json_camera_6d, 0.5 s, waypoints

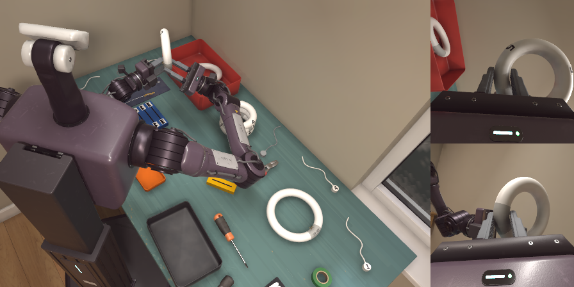R -164 -277 1217, -84 -44 -30, 38 -89 24, 29. L -183 -306 1278, 73 -58 36, 6 -47 -88, 31. Base. Camera 1134, 8 -58 -81
{"right": {"position": [-0.164, -0.277, 1.217], "rotation": [0.380, -0.092, -0.920, 0.377, -0.894, 0.244], "gripper": 0.029}, "left": {"position": [-0.183, -0.306, 1.278], "rotation": [-0.682, -0.664, 0.305, 0.058, -0.466, -0.883], "gripper": 0.031}, "base": [0.000, 0.000, 0.000]}

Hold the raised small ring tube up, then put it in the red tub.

{"right": {"position": [-0.164, -0.276, 1.217], "rotation": [0.387, -0.087, -0.918, 0.369, -0.898, 0.240], "gripper": 0.000}, "left": {"position": [-0.183, -0.307, 1.279], "rotation": [-0.683, -0.662, 0.308, 0.060, -0.472, -0.880], "gripper": 0.048}, "base": [0.000, 0.000, 0.000]}
